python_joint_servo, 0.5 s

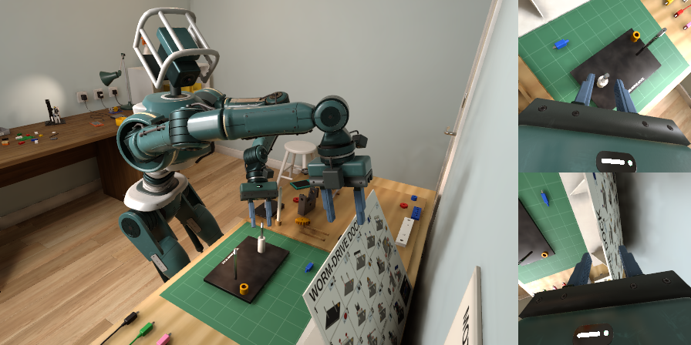R joints 118 33 -118 39 -71 86 -73, 638 -406 294, 26 -7 -96, 93 -25 27, 50. L joints 102 -4 -109 94 -109 39 49, 410 -214 103, 28 -56 -78, -89 -45 0, 36. Torso joints 335. Base. Camera 619 -970 637, -25 87 -42, 96 29 3
right.servo_j([2.065, 0.581, -2.060, 0.683, -1.241, 1.505, -1.272])
right.gripper.move(0.050)
left.servo_j([1.773, -0.076, -1.902, 1.634, -1.911, 0.685, 0.861])
left.gripper.move(0.036)
torso.move(0.335)
base.move(0.000, 0.000, 0.000)

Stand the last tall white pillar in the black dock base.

right.servo_j([2.067, 0.582, -2.061, 0.687, -1.242, 1.505, -1.269])
left.servo_j([1.810, -0.052, -1.875, 1.697, -1.927, 0.734, 0.939])
left.gripper.move(0.044)
